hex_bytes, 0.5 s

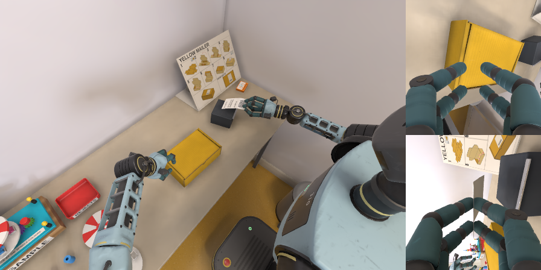R 222 653 666, -92 10 37, 10 99 -3, 0, tips 19 -5 130, 19 6 130, -19 6 130, -19 -5 130. L -115 665 353, 28 82 50, 40 -58 71, 17, tips 19 17 131, 19 -17 131, -19 -17 131, -19 17 131. Base. Camera 1595, 2 80 60, 100 -3 0

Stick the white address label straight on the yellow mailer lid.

2EE7EC9E1709A5D86EFFF800800800800800800800800800800800800803801803800800800D78800800800800800800800800800800800800800800800
